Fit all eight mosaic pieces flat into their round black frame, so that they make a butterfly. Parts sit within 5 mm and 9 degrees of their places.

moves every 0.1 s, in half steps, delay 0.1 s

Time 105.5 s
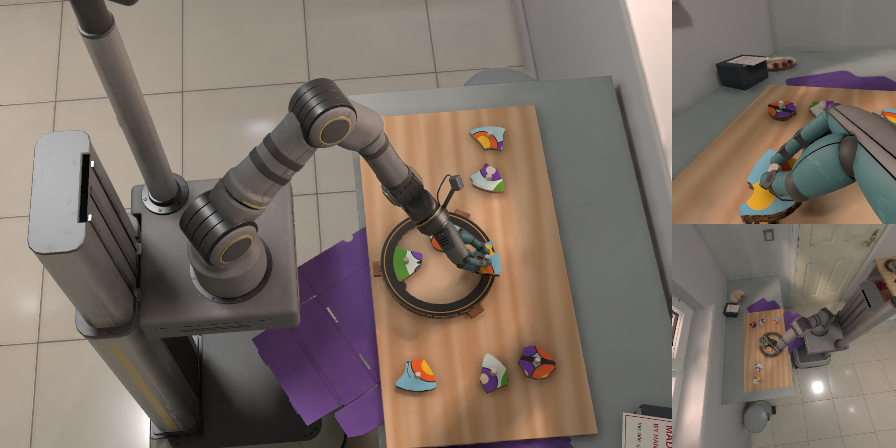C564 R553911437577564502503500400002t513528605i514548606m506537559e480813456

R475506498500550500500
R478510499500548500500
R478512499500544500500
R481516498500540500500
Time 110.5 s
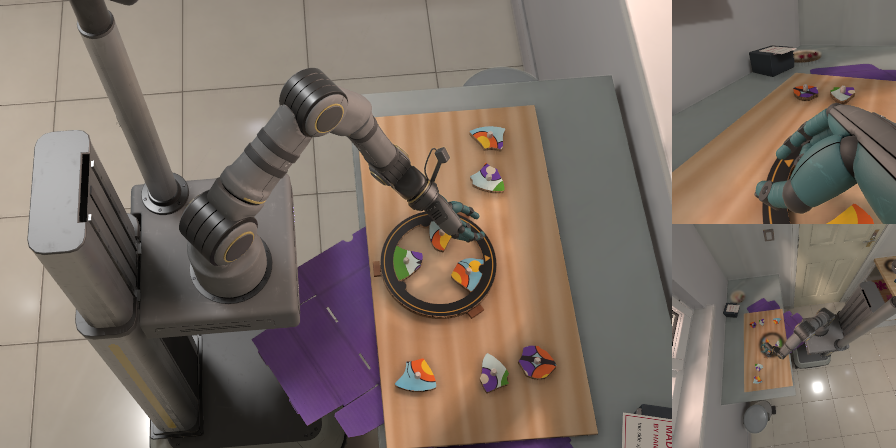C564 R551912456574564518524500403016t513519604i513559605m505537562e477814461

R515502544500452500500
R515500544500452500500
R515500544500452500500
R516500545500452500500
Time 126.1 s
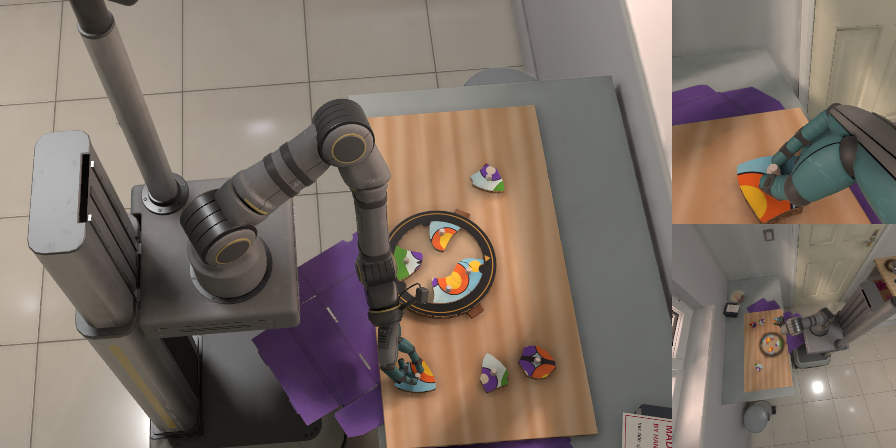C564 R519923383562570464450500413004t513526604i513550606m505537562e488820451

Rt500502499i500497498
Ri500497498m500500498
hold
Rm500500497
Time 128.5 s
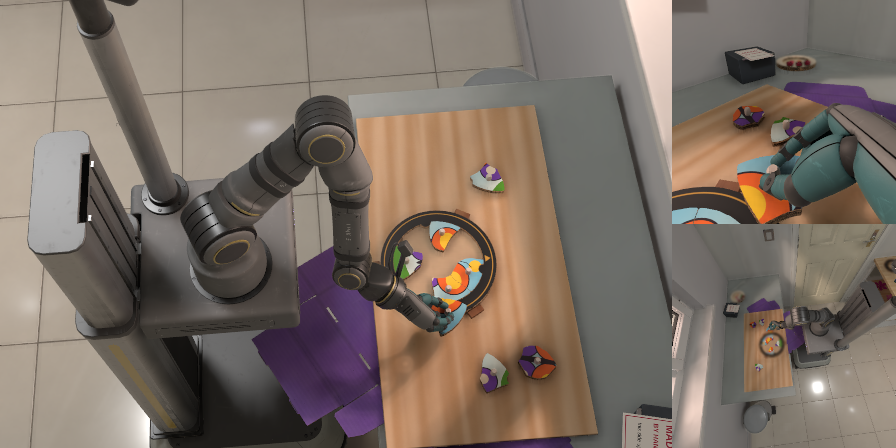C564 R535911411564570531544500410003t513526604i513548605m505537559e482807443

R515500548500450500500e509504485
R512498550500450500500
R511500552503450501500
R511500552503452501500
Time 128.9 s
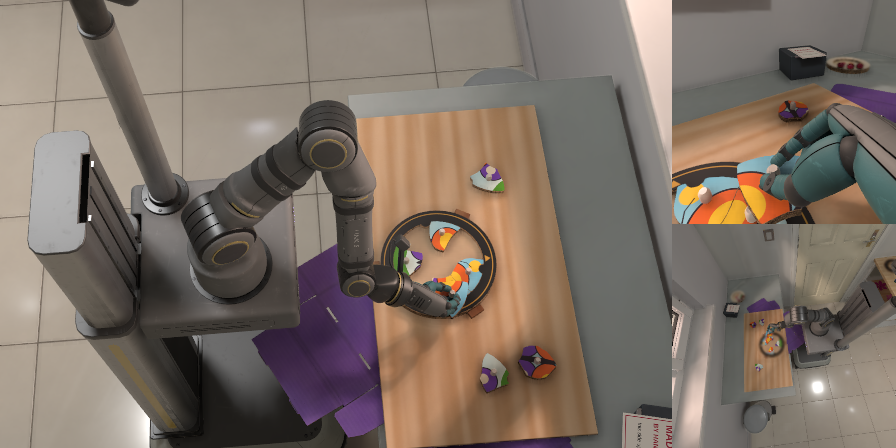C564 R537911419552571548568500426003t513526604i513548605m505537559e483807441

R513500553503452501500
R517498552500452500500
R519498553500450500500
R523498551500450500500e513514499
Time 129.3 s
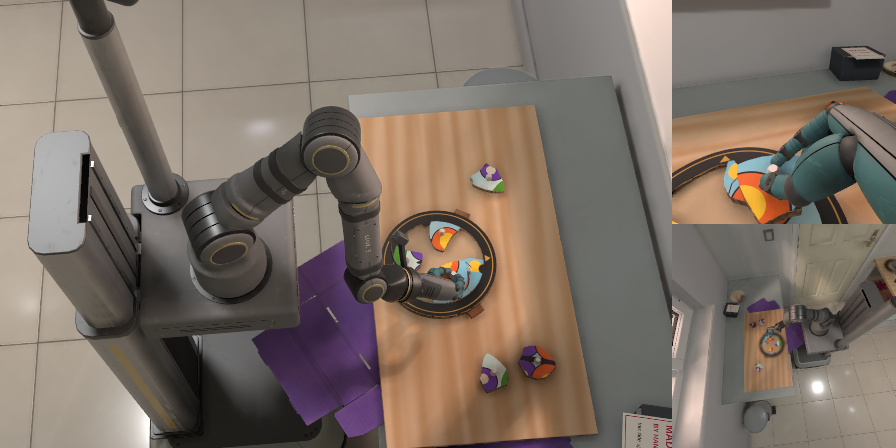C564 R538911429537570561585500448003t513526604i513548605m505537559e484808439

R526500552500450500500
R526500552500452500500
R528502551500452500500i500499500
R526504548500454500500
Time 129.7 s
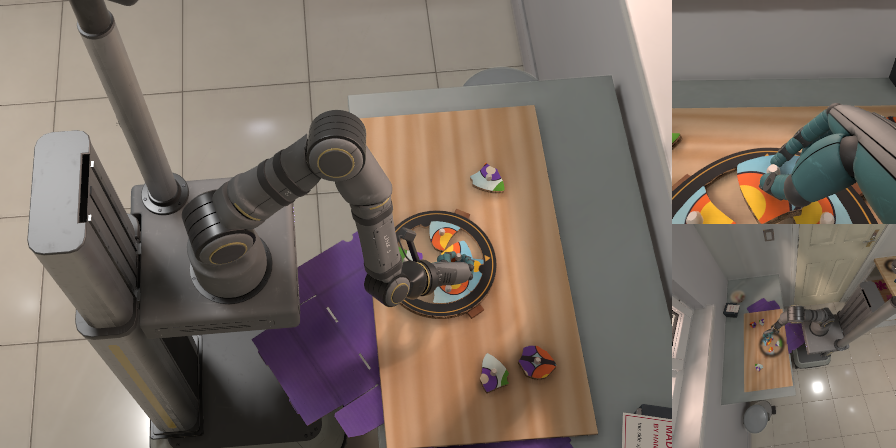C564 R542911438518571569597500475003t513526604i513548605m505537559e487810439

R522512543500458500500
R518522534500466500500
R510530522500476500500
R507530510500486500500
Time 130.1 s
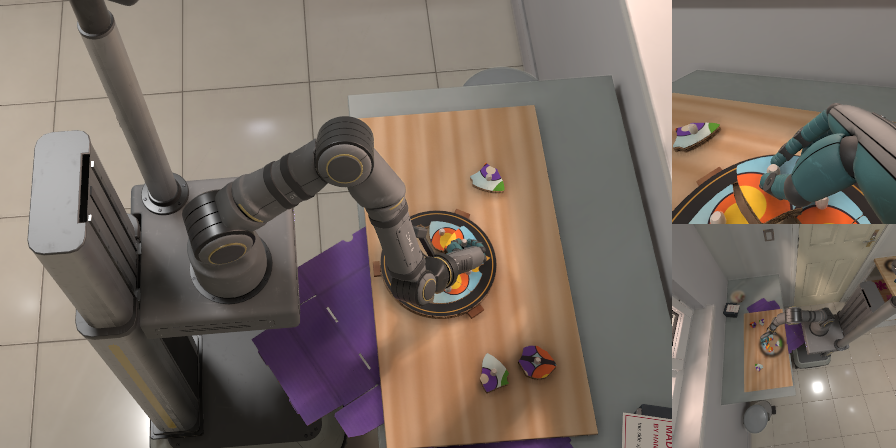C564 R545913446500571571600500500003t513527604i513549605m505537559e490815438

R503522503
R501512502
R500504500
hold
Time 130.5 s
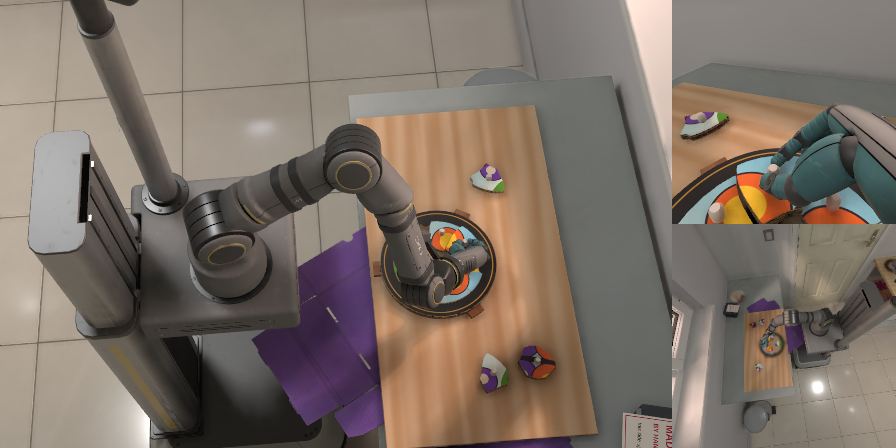C564 R546917447496571571600500506003t513527604i513549605m505537559e492819438

hold
hold
hold
R499498498
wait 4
R501500502502498499500
R502502504503498497500
R502504504
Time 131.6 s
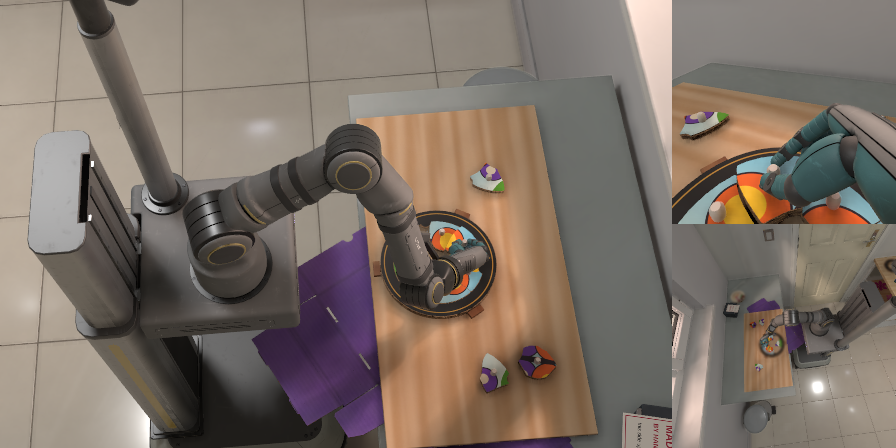C564 R546917447496571571600500506003t513527604i513549605m505537559e492819438

R503506501
R502508499
R499510498
R499510498
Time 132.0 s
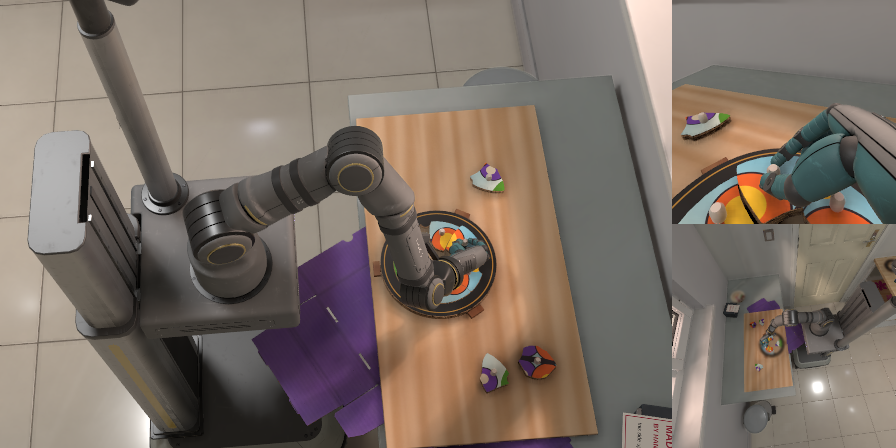C564 R546918448496570571600499507003t513527604i513549605m505537559e493820438

R500510500
R500510500
R501510502500498500500
hold
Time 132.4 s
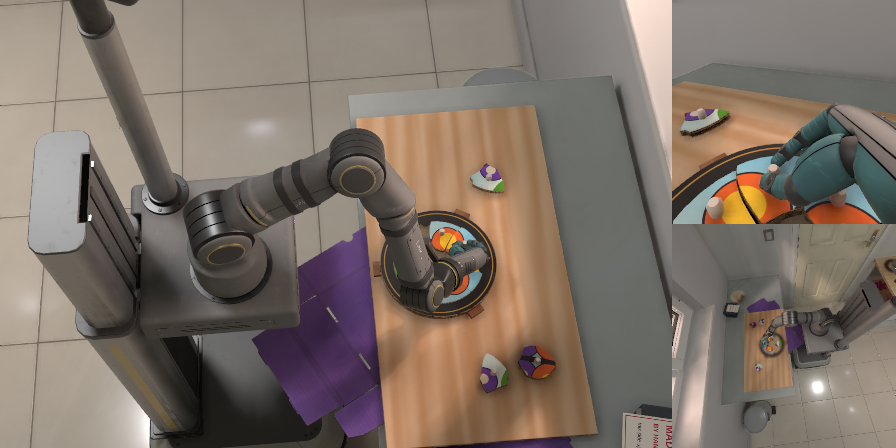C564 R546920448496570571600499506003t513527604i513549605m505537559e494822438

R502504499
hold
hold
hold
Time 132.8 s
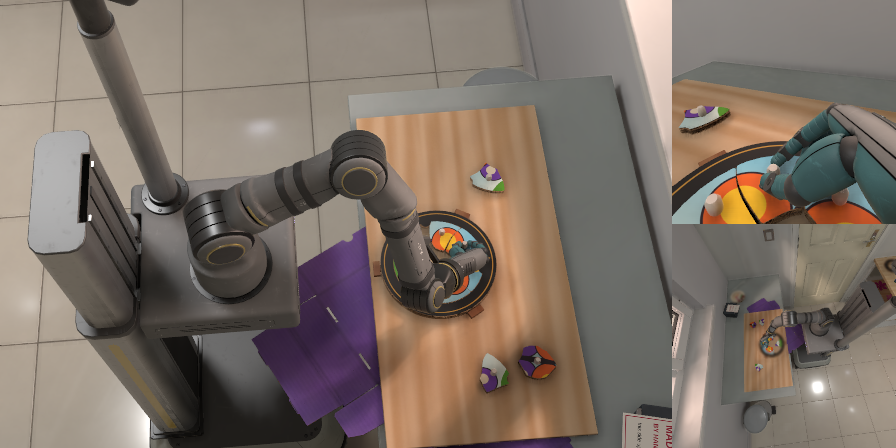C564 R546921448496570571600499507003t513527604i513549605m505537559e494823438

R500498500
Rt500501500i500499500
Rt500499500i500501500
R500498500t500498500i500501500e499502507
R499496498t500498500i500502500
R499492498t500497500i499503500
R501482497t500494500i499509500m500500501
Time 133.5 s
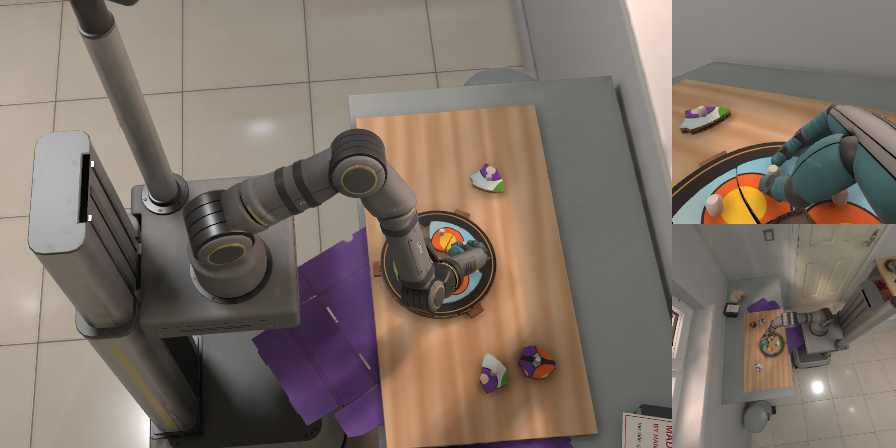C564 R546921448496570571600499507006t513525604i513550606m505537559e494823438

R503472503500498500500t500494500i500509500m500500502
R515460524500490500500t500497500
R530454552503478501500i500503500m500500502
R548466586505466502500
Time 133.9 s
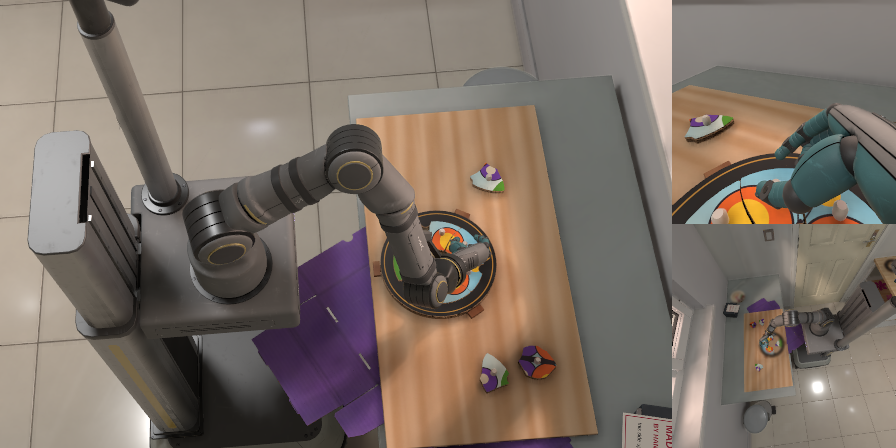C564 R547916450494570571599499510016t513519604i513559606m505537561e493820439

R560484609506458504500
R566500617508454503500e523566522
R565508615506456504500e527582521
R557512602505462502500e523586518
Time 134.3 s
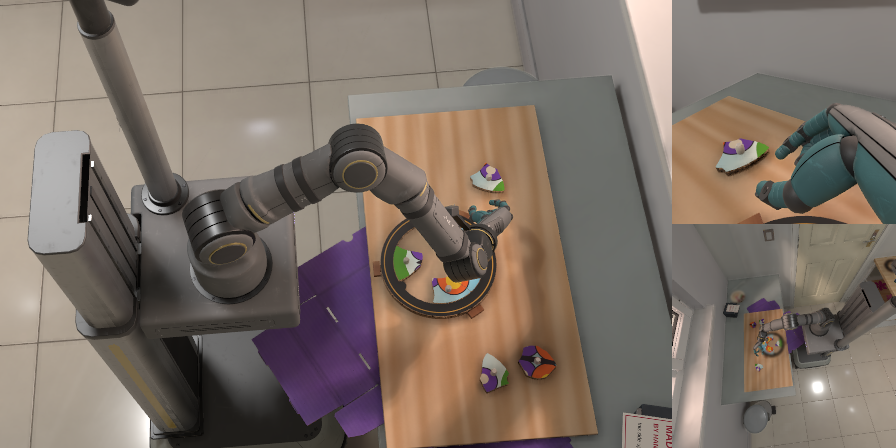C564 R556913467475567570594500533016t513519604i513559606m505537562e494824441

R547516584505470502500
R531516558503480501500
R519514537503490501500
R510508517502496499500
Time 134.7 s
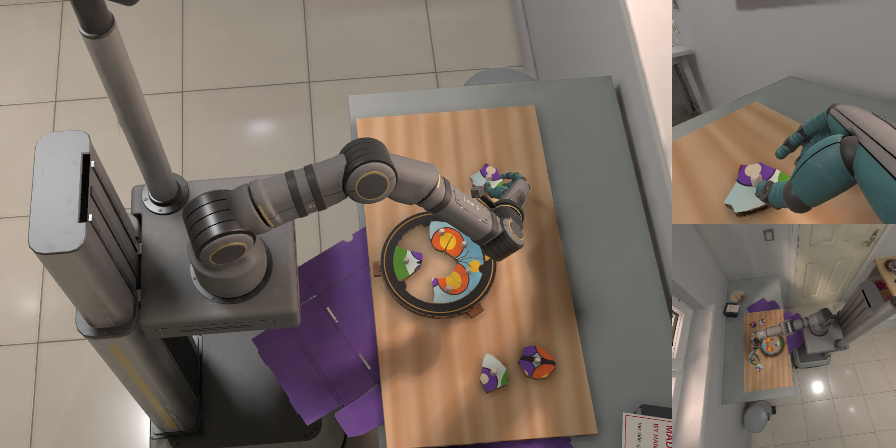C564 R563915481462565566587500549016t513519604i513559606m505537562e498838443

hold
hold
Rm500500501
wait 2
R497502503
R493508510
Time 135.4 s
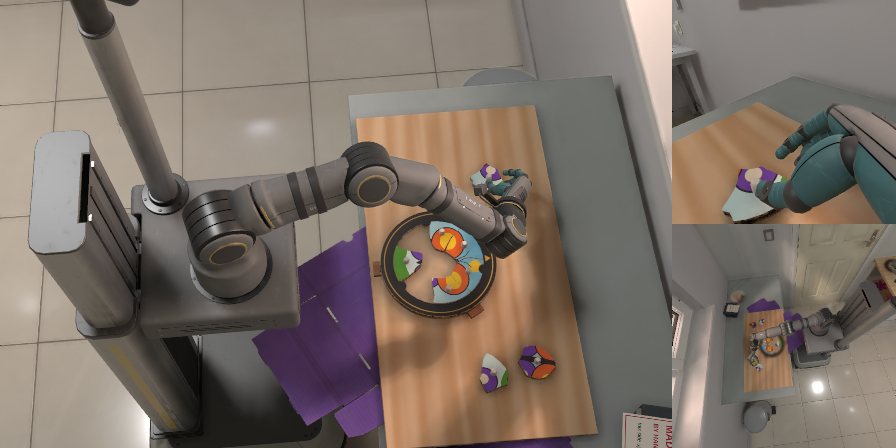C564 R564916483462565566586500550016t513519604i513559606m505537563e498841443

R490518518
R488526521
R488528521
R490526516t500502501i500496500
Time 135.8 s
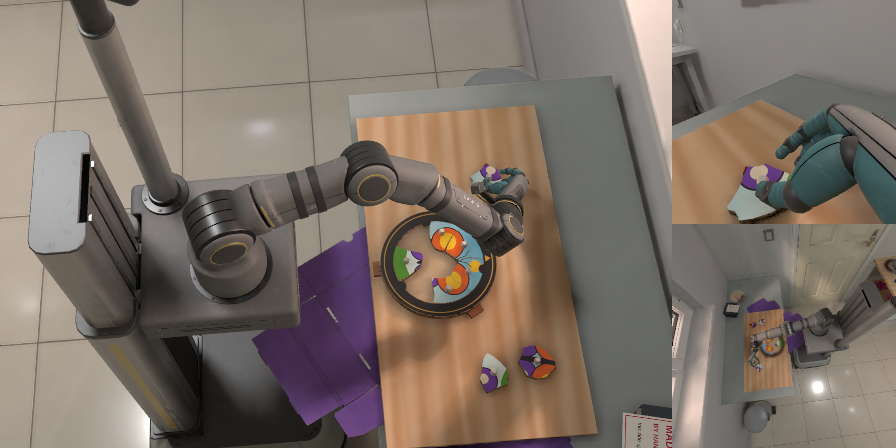C564 R563919485462565566586500550016t513519604i513559606m505537563e498842444

R493520510t500504501i500494500
R497514503t500505500i500494500
R498506501t500506500i500494500
Rt500506500i500494500
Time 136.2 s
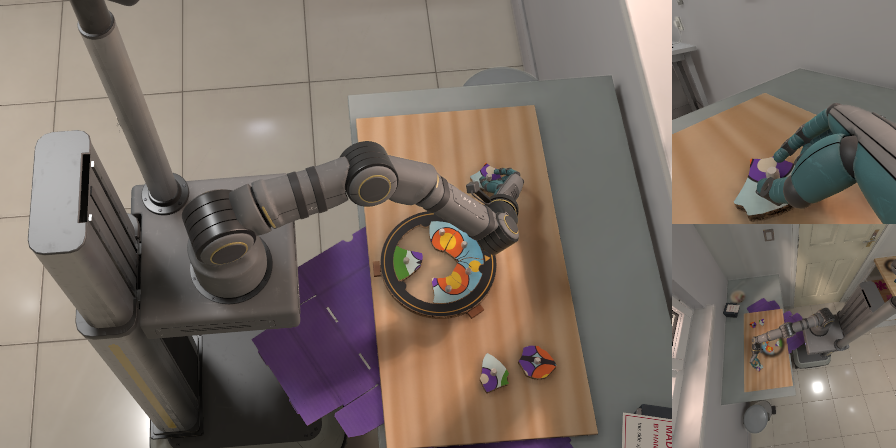C564 R561923487462565566586500550010t513523605i513554606m505537563e498844445

Rt500505500i501494500
Rt500506500i501493500
Rt500503499i500497499
Rt500504499i500496498m500500498
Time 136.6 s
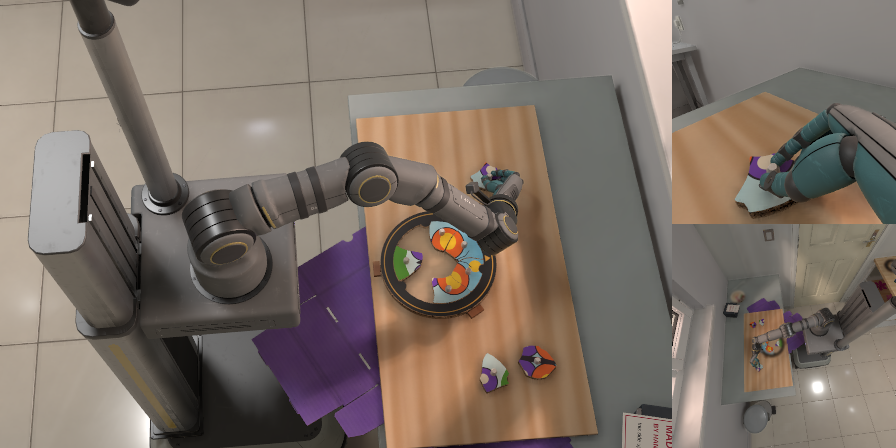C564 R561923487462565566587500550003t513528605i513549607m505537563e498844445

Ri501496497m500500497
Ri500498498
Rm500500498
hold
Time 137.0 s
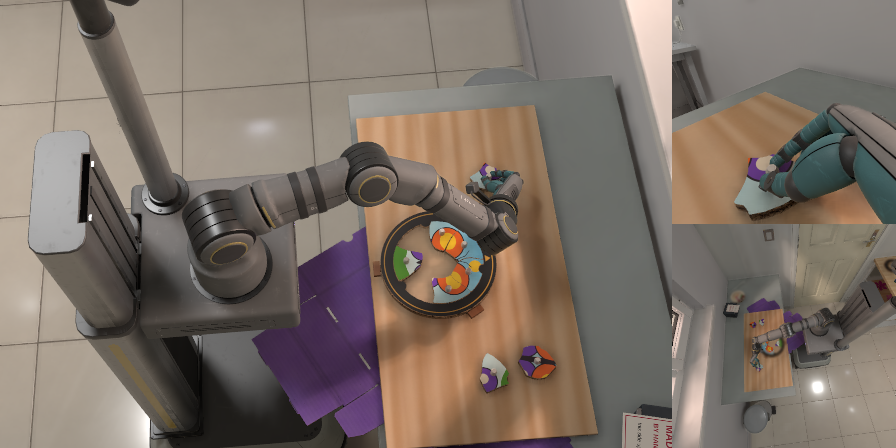C564 R561923487462565566587500550003t513527605i513548606m505537560e498844445

R500494500
R500482500
R499466498500506500500
R497452497500516500500
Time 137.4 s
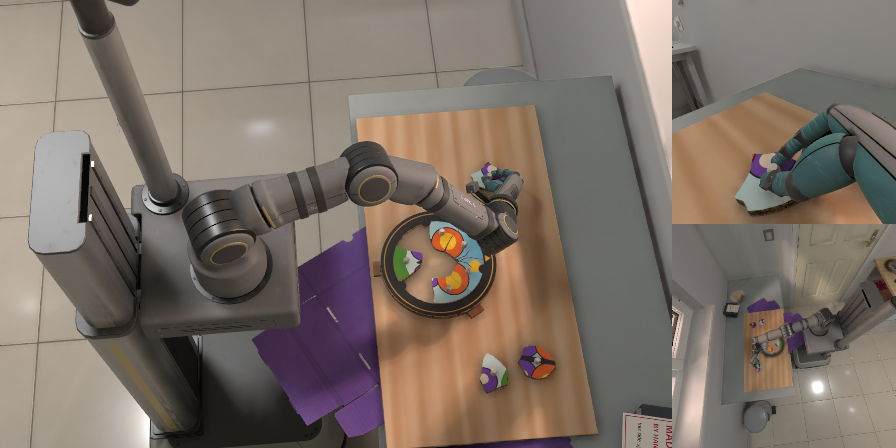C564 R561922487462565566587500550002t513528605i513549606m505537559e498844445

R492446493500530500500
R485452487500540500500
R476462480500546500500
R467476475500546500500
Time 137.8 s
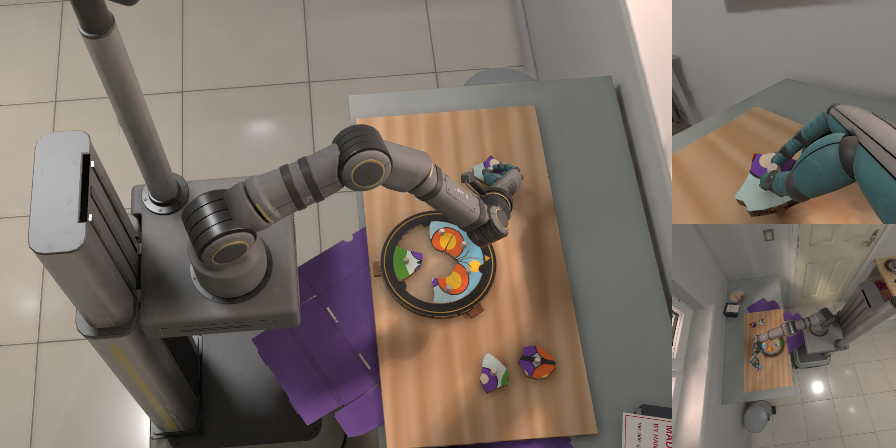C564 R561914487472565571593500538002t513528605i513549606m505537559e495832447

R463486471500548500500
R460494470500548500500e464444517
R460498470499548503500e464454518
R462500469498548501500e464460523
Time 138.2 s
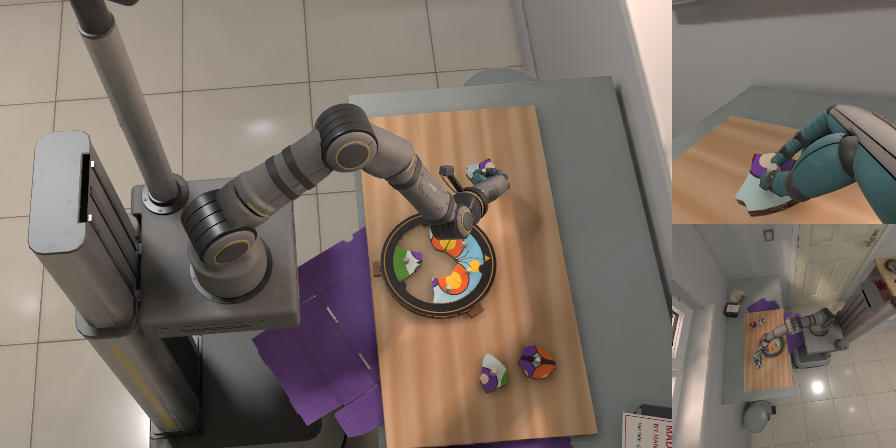C564 R556911483492565576599499510002t513528605i513549606m505537559e489820449

R462500469500548500500e464466523
R462500469500550500500e463472525
R460500470500550500500e462476528
R461498472500550500500e461478531
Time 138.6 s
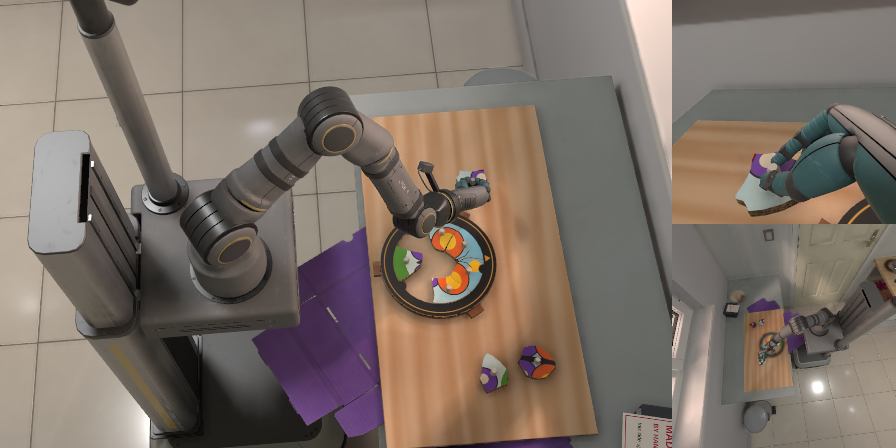C564 R550911478514565575598500482002t513528605i513549606m505537559e483814453

R460498470500548500500e460482533
R462500469500548500500
R463500471500550500500
R463500471500550500500
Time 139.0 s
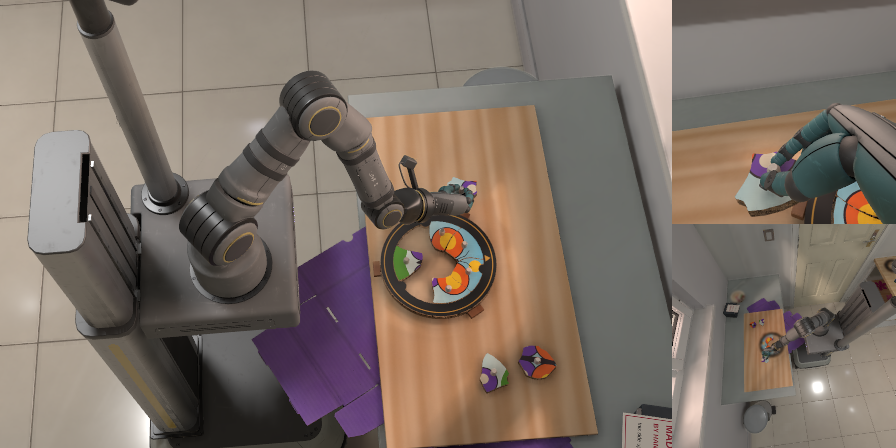C564 R544911473534565568590500456002t513528605i513549606m505537559e476810458

R463500473500550500500
R463500473500550500500
R463500473500550500500
R463500473500550500500
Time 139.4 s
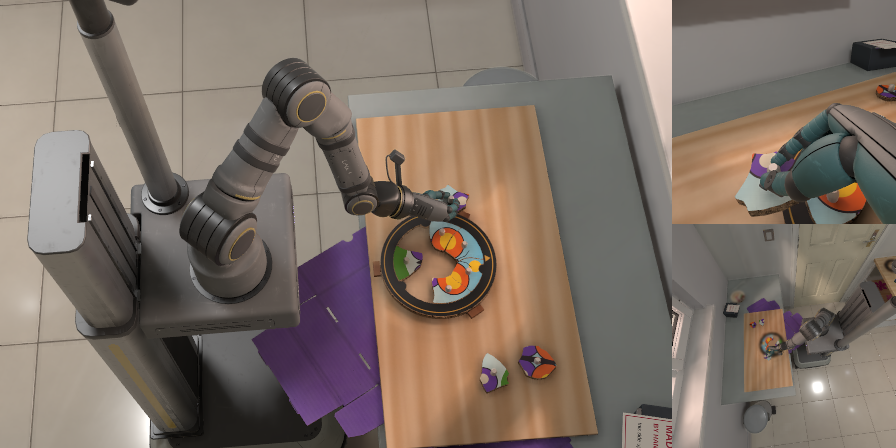C564 R538911468552565556573500432002t513528605i513549606m505537559e470809463

R465500472500550500500
R465500472500550500500
R465500472500550500500
R463500473500550500500e476500515
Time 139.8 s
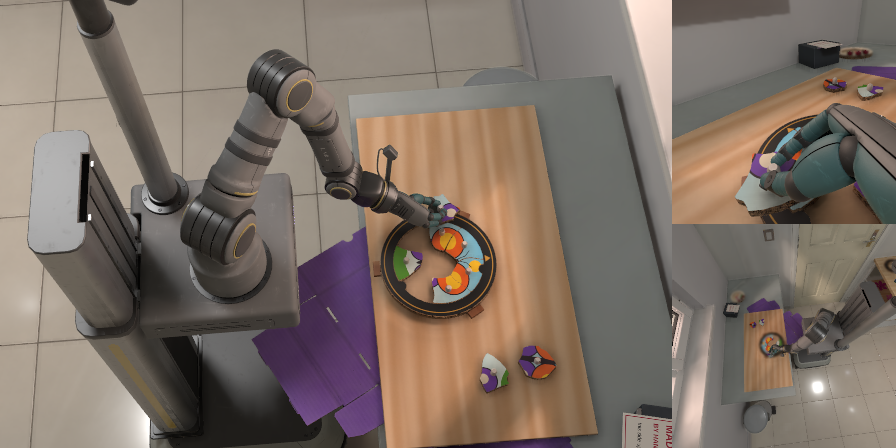C564 R533911463565565539551500414002t513528605i513549606m505537559e464808467

R465500472501550502500
R464500474499550503500
R468504473500550500500
R471508476500548500500
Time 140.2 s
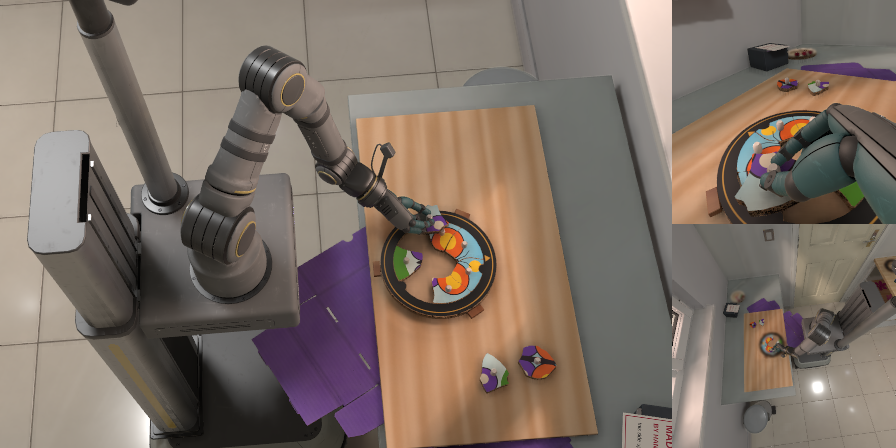C564 R527911458573565519525500403002t513528605i513549606m505537559e461808469

R475516478500544500500
R479522483501536502500
R486526489500526500500
R493528494500516500500
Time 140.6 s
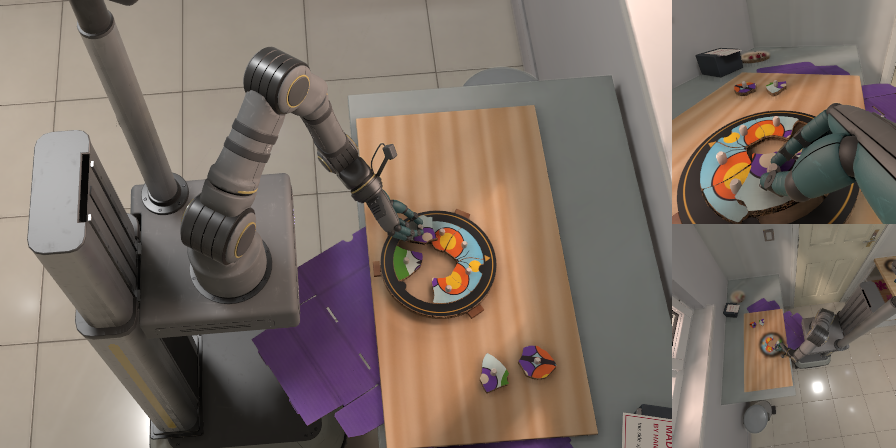C564 R522913454576565500500500400002t513528605i513549606m505537559e463811470

R498522496
hold
hold
hold
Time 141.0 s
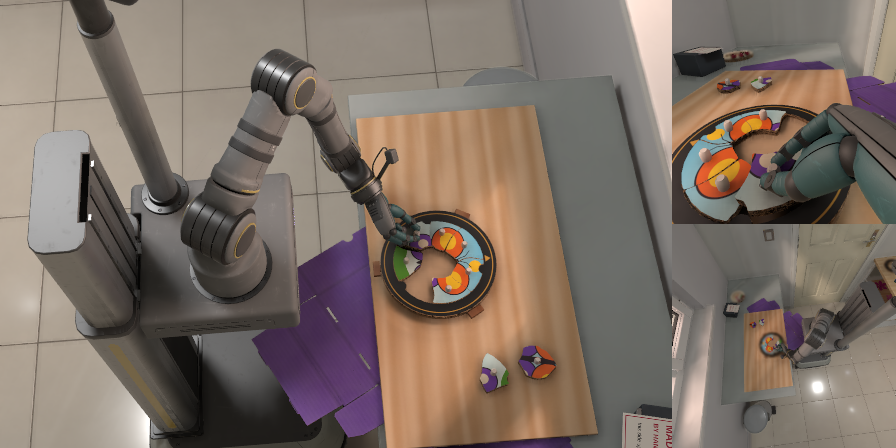C564 R521917453576565494492500400002t513528605i513549606m505537559e465815472

hold
R501500497503498501500
R502500495505492502500
R504500494508486503500
R504500494510484502500
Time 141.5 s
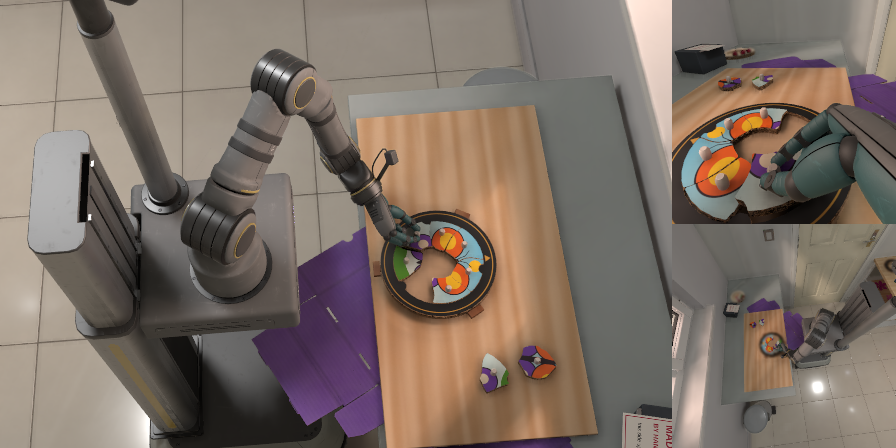C564 R521917453575566497495501400002t513528605i513549606m505537559e465814471

R502502495507486501500
R500502496
R501506497503496501500
R501508497
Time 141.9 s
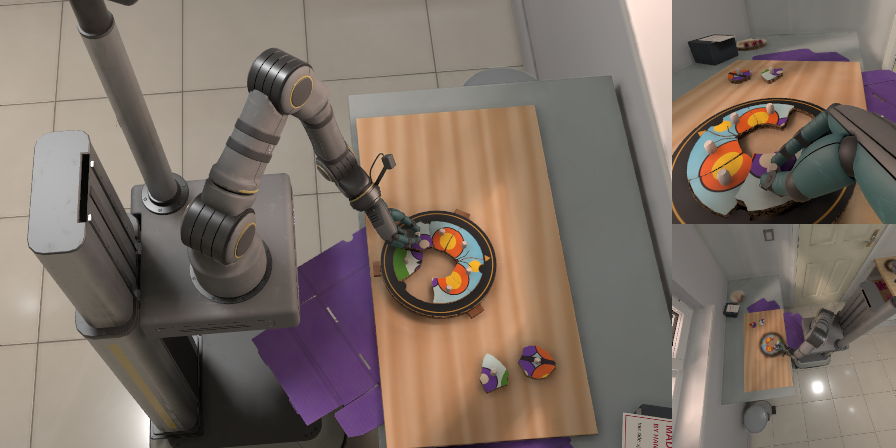C564 R521918453575566505502505400002t513528605i513549606m505537559e464812471

R501510497
R501512497
R499512498
R501512497500498500500
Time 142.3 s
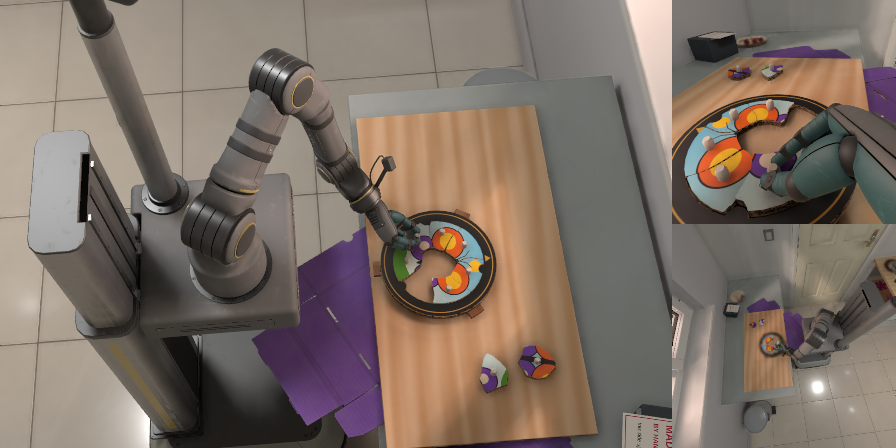C564 R521920452575566505502506400002t513528605i513549606m505537559e464814471

R499508498
hold
hold
hold
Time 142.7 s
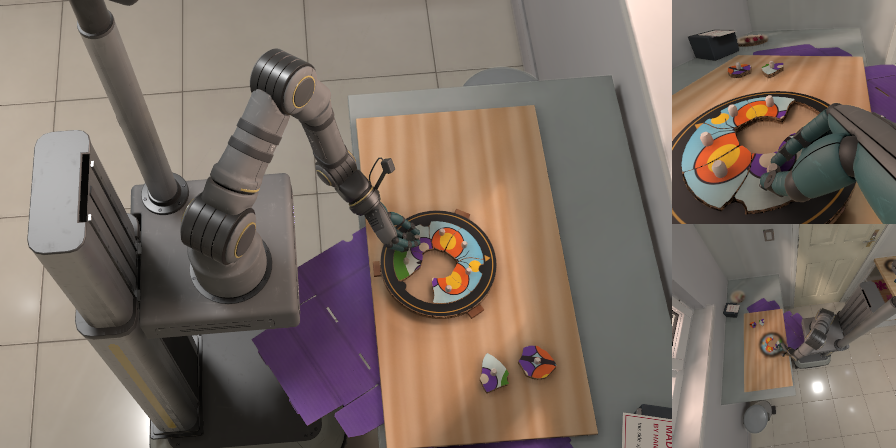C564 R521921452575566506503506400002t513528605i513549606m505537559e465815472

Rt500503499i500498500
R502498499t500501500i500499500
Rt500499500i500501500
Rt500498500
R501496497t500498500i500502500
R501492497t500497500i499503500
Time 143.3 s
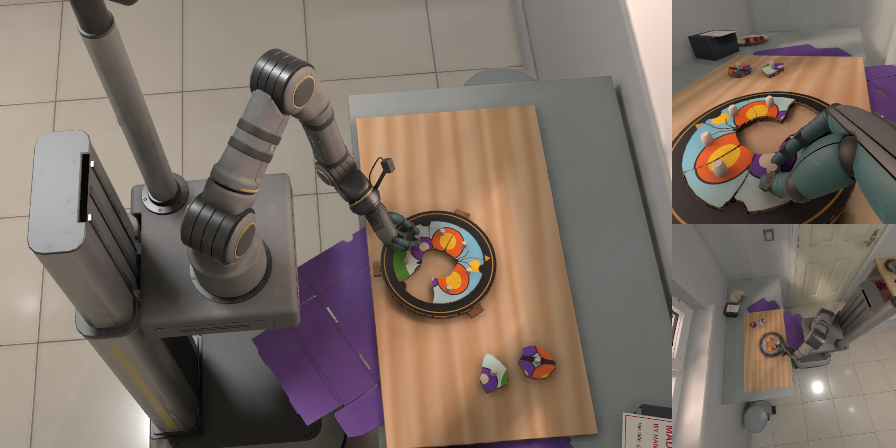C564 R521921453575566506503506400004t513526605i513550606m505537559e465815472

R501482497500498500500t500495500i499506500m500500501
R504472494500496500500t500493500i499508500m500500502
R511458480500486500500t500495499
R519452460500476500500
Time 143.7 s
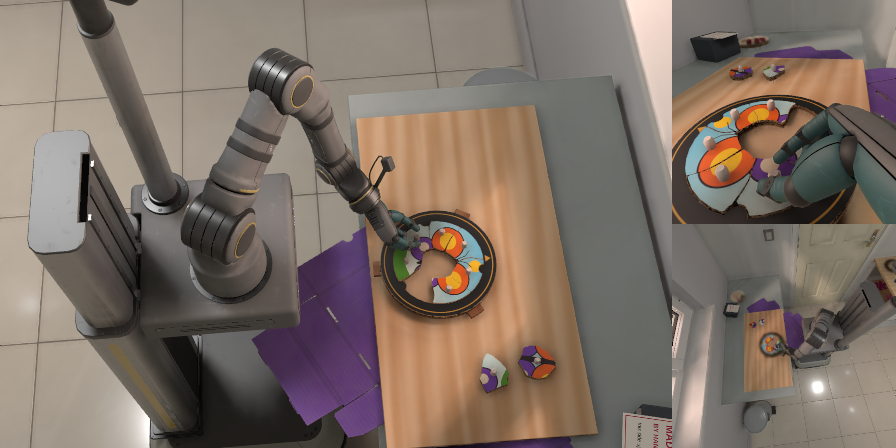C564 R521919452575566507504505400012t513521605i512555606m505537560e464813471

R532462439499464498500i500502500m500500501
R540480425497456499500
R547494415497452499500
R546500409498450501500
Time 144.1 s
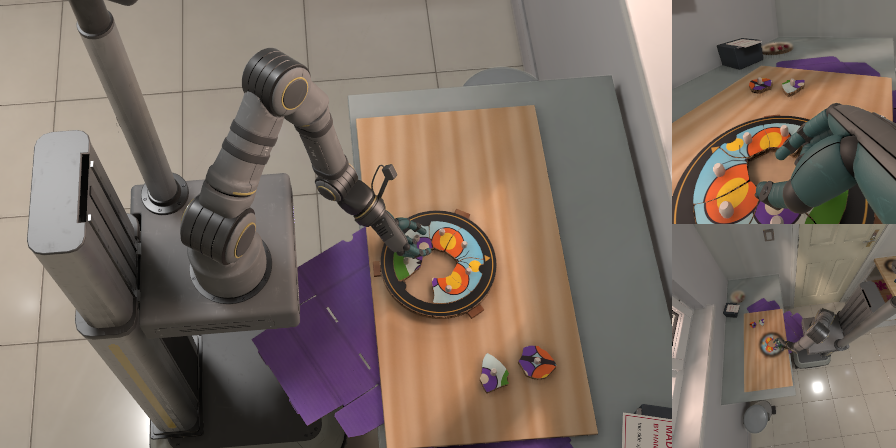C564 R526912445573566519522505402016t512519604i512559606m505537562e463807466

R544502408498450501500
R541504407498450501500
R537504408500448500500t500501500e584526424
R536504409500448500500e580532420
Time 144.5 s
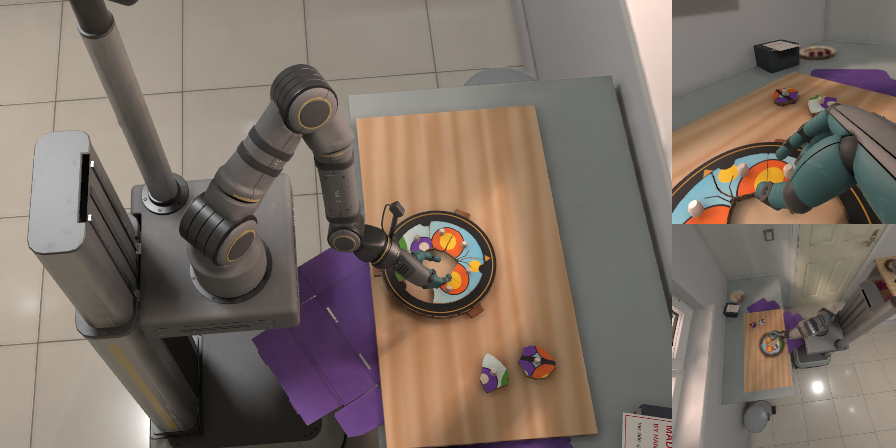C564 R534912430565566537548503412017t512519604i512559606m505537562e475809458

R532502411500448500500e572536417
R532502411500448500500e565542416
R535502412500448500500
R537502413498448501500
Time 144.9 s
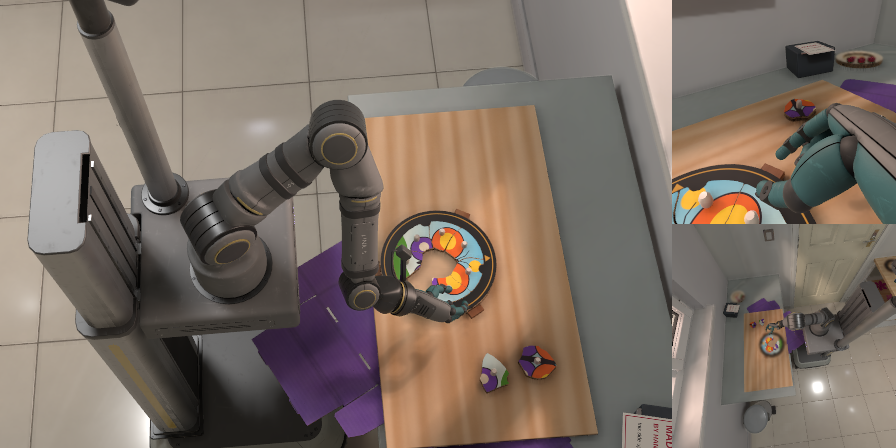C564 R539912415552566554571502430016t513520604i512559606m505537562e488815445

R539502412497450499500
R539502412497450499500e541564416
R541502411499450498500e534570410
R542502413499450498500e525572410
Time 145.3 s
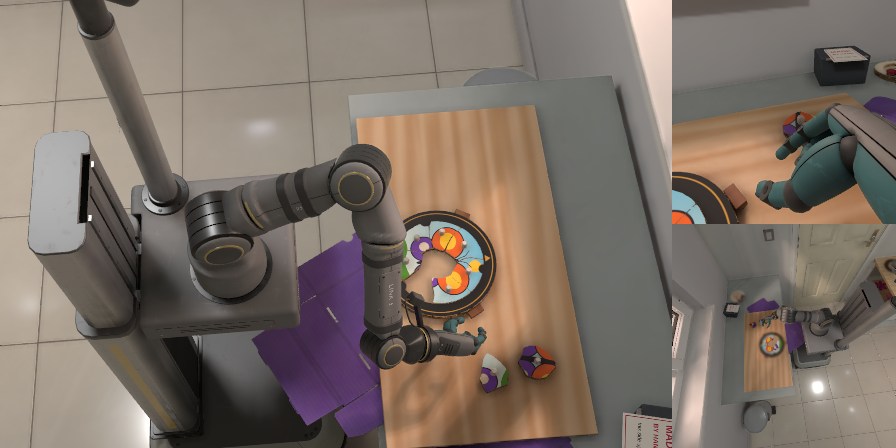C564 R545913401534566567588501453016t513520604i512559606m505537562e496824430

R541504416499452498500e516578405
R539506421499454498500
R535510431499460498500
R529512443499468498500
